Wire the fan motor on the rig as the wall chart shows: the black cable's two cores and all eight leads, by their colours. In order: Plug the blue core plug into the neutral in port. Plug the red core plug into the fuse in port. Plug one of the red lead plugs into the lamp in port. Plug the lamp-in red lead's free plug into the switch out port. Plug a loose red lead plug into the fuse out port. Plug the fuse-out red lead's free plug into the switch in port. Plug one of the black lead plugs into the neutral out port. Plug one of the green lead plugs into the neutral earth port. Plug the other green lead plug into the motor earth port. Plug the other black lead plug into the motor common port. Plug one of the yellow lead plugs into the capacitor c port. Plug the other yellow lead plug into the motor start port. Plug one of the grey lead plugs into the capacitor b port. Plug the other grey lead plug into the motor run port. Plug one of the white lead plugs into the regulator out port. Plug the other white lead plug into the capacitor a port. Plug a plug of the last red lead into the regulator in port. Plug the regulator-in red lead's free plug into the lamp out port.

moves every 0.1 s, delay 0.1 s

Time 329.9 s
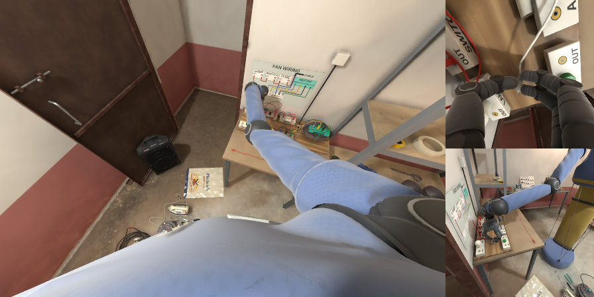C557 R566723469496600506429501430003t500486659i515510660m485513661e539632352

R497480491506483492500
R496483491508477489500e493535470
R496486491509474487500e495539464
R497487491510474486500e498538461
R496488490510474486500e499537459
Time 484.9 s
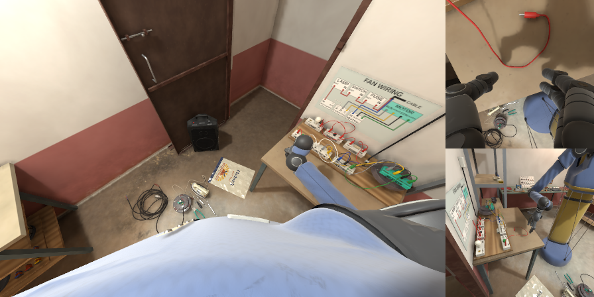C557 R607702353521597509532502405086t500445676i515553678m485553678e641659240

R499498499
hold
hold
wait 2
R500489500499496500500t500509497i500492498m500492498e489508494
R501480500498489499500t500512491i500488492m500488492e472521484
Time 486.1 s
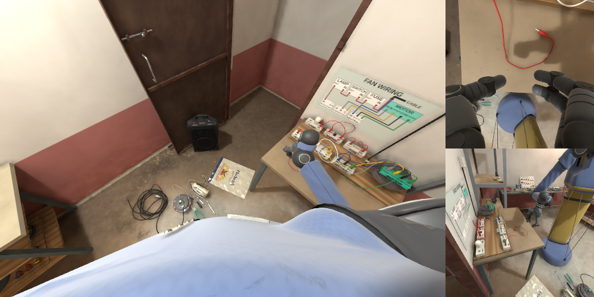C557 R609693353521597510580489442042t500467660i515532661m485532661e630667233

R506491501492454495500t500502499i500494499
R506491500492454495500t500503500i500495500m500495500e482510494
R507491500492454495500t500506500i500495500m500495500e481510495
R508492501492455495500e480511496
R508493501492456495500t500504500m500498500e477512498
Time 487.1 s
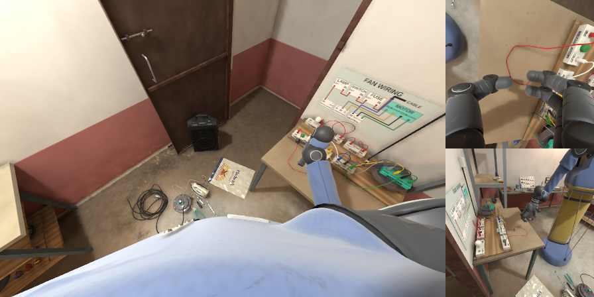C557 R618686355518597514553478582023t500475659i515521660m485521660e610677231

R512496502493456495500i500501500m500501500
R513497503493456495500e467512511
R514498502493456495500e462512514
R515500502493456495500e462511517
R515501502494456495500e468509518
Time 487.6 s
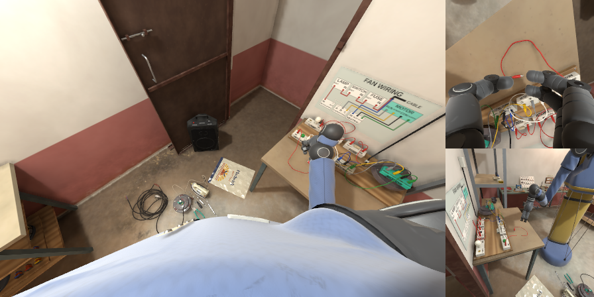C557 R625686356514598514476490597021t500477659i515521660m485521660e594684236

R516503503494456496500e475506518
R517505503494456496500
R518508503494456496500
R518511502495456496500
R518515503495455497500
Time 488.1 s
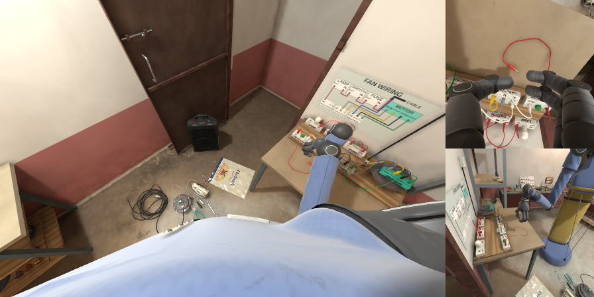C557 R636690358510599512410504543021t500477659i515521660m485521660e576688249

R518523502495455497500
R517530502496458498500
R513535502497466499500e484501513
R508535501497475499500
R504527499499487499500
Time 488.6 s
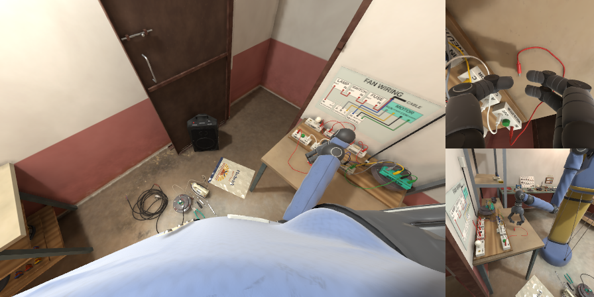C557 R644705359504599509404506472021t500477659i515521660m485521660e566688257

R501517499500496499500
R500507499
hold
R499498499
hold
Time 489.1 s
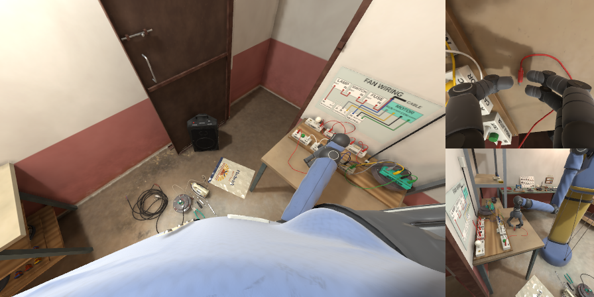C557 R645712359504600509407507465021t500477659i515521660m485521660e564688257

hold
R499500499t500501500
R500505500500501500500t500502499i500499500m500499500
R500511501500503500500t500505498i500496499m500496499
R500513501t500502499i500499500m500499500
R499512500t500505498i500496498m500496498
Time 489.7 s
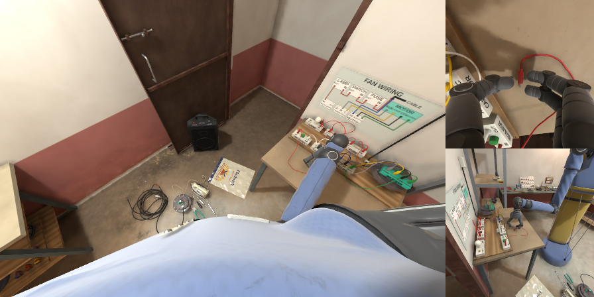C557 R645715359504600508406507468016t500480657i515519659m485519659e564688256

R499509499t500499501i500501501m500500501
R499507498i500501501
R499503499
R499500499
hold
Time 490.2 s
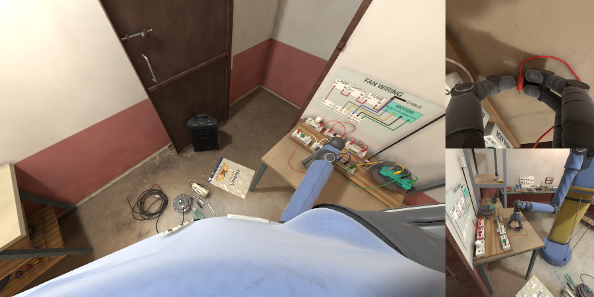C557 R645720360504600509406507468016t500480658i515519660m485519660e563688255

hold
Rt500505500i500495500m500495500
hold
Ri500495500m500495500
Rt500503500i500495500m500495500
Rt500503500i500495500m500495500
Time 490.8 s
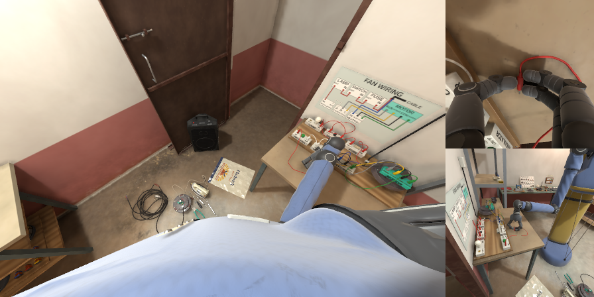C557 R645720360504600509406507468006t500485658i515514660m485514660e563688255

Rt500499500i500495500m500499500
Ri500498500m500499499
Rt500503498i500499499m500497498
Rt500506497i500498498m500495498
Rt500508496i500496497m500494497
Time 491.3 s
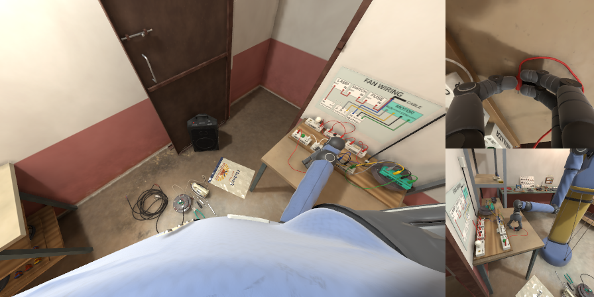C557 R645720360504600509406507468004t500484659i515510660m485512660e563688255

R499497499
R499495499t500508496i500495497m500493496
R500493499
R500490500
R499488500
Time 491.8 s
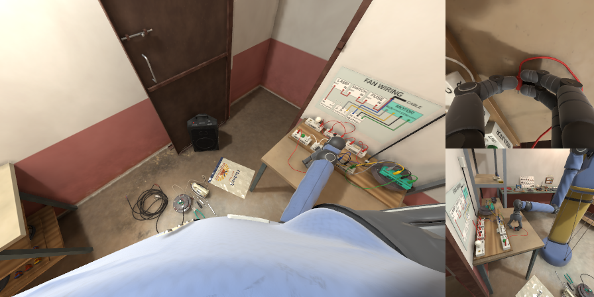C557 R646718359504600509406507468004t500485659i515510660m485512661e564688256

R499486499
R499488499
R499492499
hold
hold
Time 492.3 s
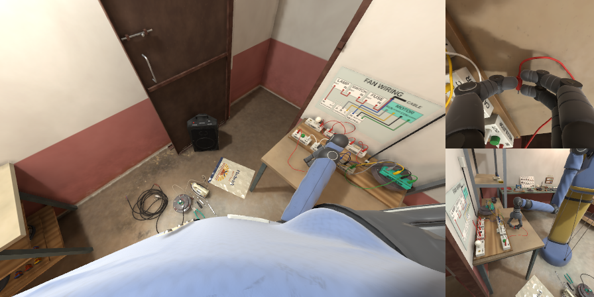C557 R645713359504600509406507468004t500485659i515510660m485512661e564688256

hold
R499486500501502500500
R499474500502507500500
R499471500506522501500e505500499
R499476500510537502500
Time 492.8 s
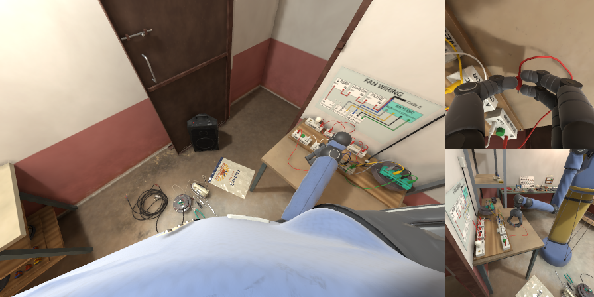C557 R645706360505599512402507482004t500485659i515510660m485512661e565688256

R498479500512543503500
R497480500513543503500
R497482501514543504500
R497482502515543505500
R497483502515542506500e503500482
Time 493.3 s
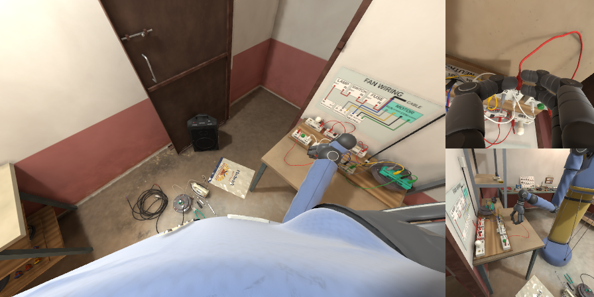C557 R645696361515595529418495558004t500485659i515510660m485512661e564689248

R497484502516541506500e508500480
R497484503517541507500e508500480
R496484503518541508500
R496485504519540508500
R496487504520539508500
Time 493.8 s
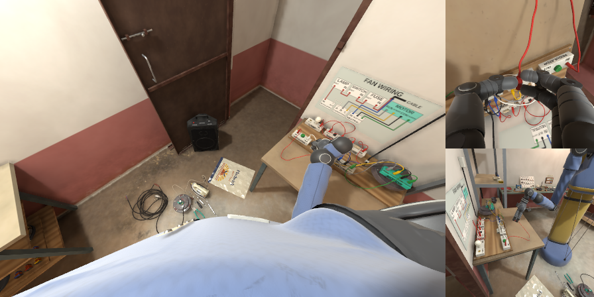C557 R644688364529586542480463591004t500485659i515510660m485512661e572688235

R496489504518533507500
R497490504516528506500
R497490504516525506500
R496490505517526507500e528492500
R494490506519527508500e532491510
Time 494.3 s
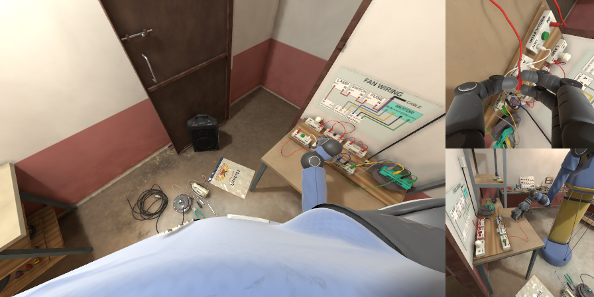C557 R642684367543576548532437571004t500485659i515510660m485512661e592683226

R494490507521530507500e516497518
R493491507524532509500e474510523
R492490508527534509500e451514521
R492491509528534509500e448513518
R493492511530533508500e454509515
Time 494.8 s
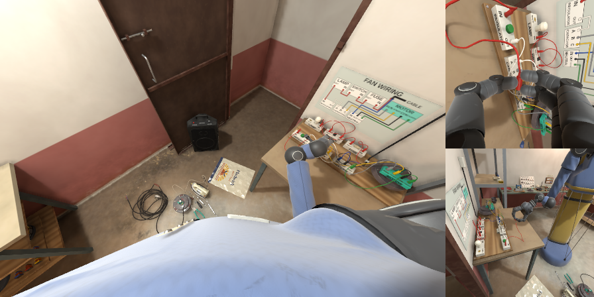C557 R641679371561562550568427508004t500485659i515510660m485512661e582687236

R494493512532531508500e460507513
R493494512533530507500e464506513
R493494512534529506500e467503515
R492495513535528505500e470502516
R492496514537526505500e472501519
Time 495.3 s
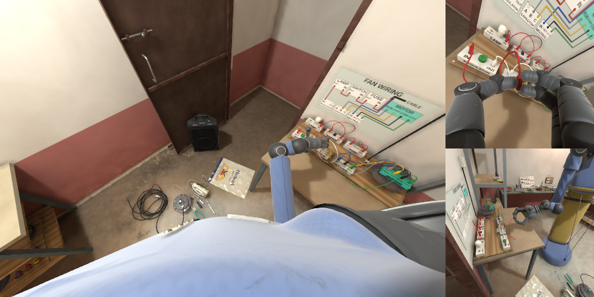C557 R639676378580543543560455434004t500485659i515510660m485512661e563689244

R492497514536523504500e463501520
R494497513532519503500e443498521
R493497511523513501500e440495520
R493498510512507500500e463495517
R495498508
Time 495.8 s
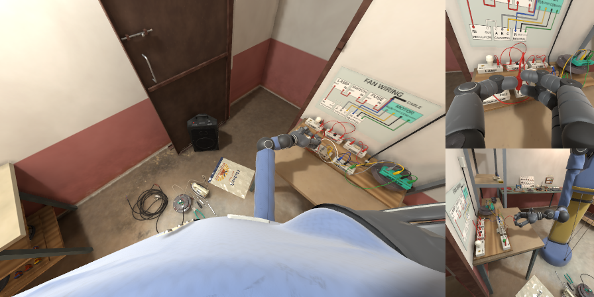C557 R636675384589528534537495407004t500485659i515510660m485512661e542688253

R499499504501500500500
hold
hold
hold
hold
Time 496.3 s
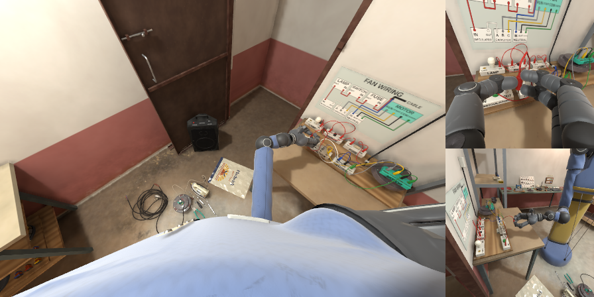C557 R636675386590528534537497407004t500485659i515510660m485512661e539688255

hold
R499498499
hold
B502494504
B506483510
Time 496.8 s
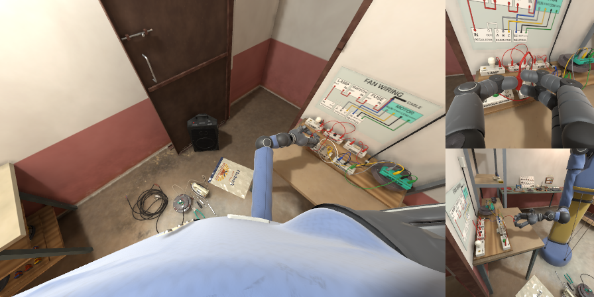C557 R636675386590528534537497407004t500485659i515510660m485512661e540688256

B510472517
B513462522
B516455526
B517452529
B517452529
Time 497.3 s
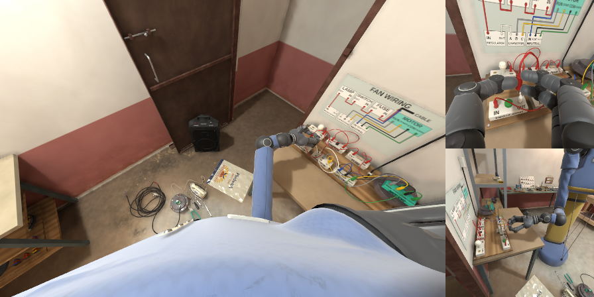C557 R636676386590528534537497407004t500485659i515510660m485512661e539688256

B516455527
B514461522
B510471517
B506482510
hold
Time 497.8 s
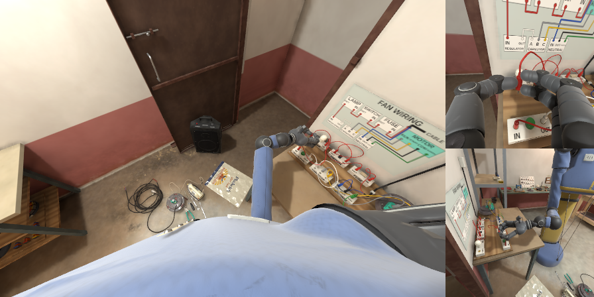C557 R635675385590528534537497407004t500485659i515510660m485512661e537688254

hold
hold
hold
hold
hold
